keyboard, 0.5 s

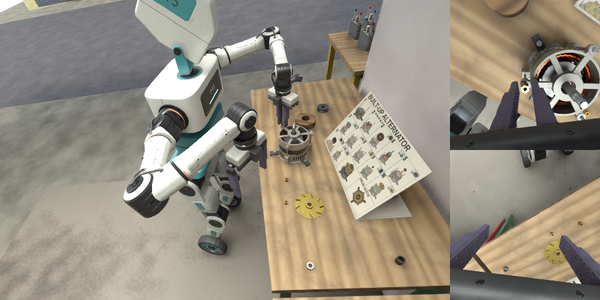R -20 639 484, 0 100 0, 66 0 75, 128. L 147 752 872, 0 100 -1, 63 0 -78, 22. Base. Camera 887, -12 71 70, 99 16 0

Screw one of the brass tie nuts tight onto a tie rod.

L> x22
